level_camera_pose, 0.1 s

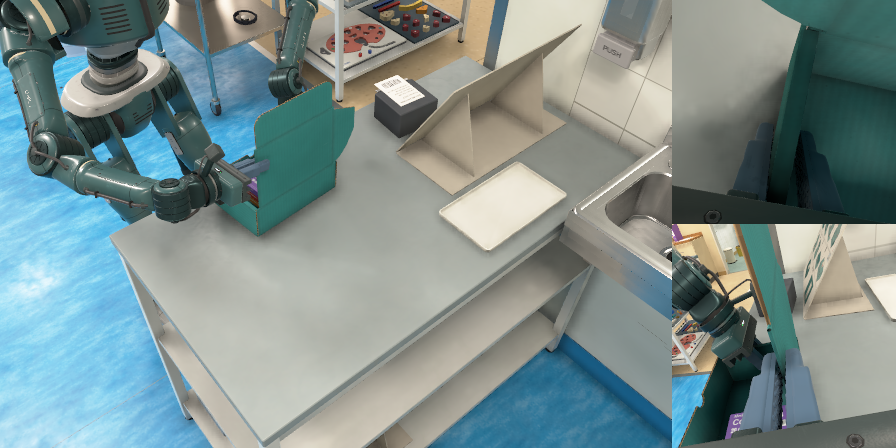R -153 832 930, 67 23 70, 73 -1 -69, 5. L -58 1001 1110, 28 91 -31, -70 -2 -71, 19. Base. Camera 1888, 0 73 68, 100 1 0
R462708483567523570573499431005 L486750528528591469430498429019 B500500500

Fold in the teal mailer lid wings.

R462709483568523569572499430000 L483742530529591470431498428028
